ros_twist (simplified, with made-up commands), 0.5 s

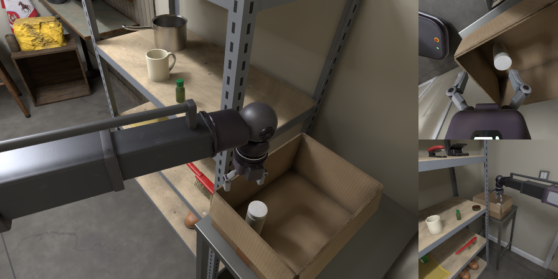R 717 353 187, -1 0 -100, 94 35 -1, 70. Camera 658 -52 711, -5 72 -69, 99 10 4

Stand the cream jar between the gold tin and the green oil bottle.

twist: {linear: {x: 0.082, y: -0.021, z: 0.000}, angular: {x: 0.00, y: 0.00, z: 0.28}}
gripper: {position: 0.070}
